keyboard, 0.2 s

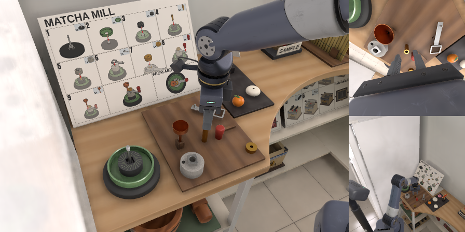R 90 502 489, 1 100 0, 12 0 99, 35. Camera 596, 1 71 70, 100 -1 0

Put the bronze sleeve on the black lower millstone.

> f25
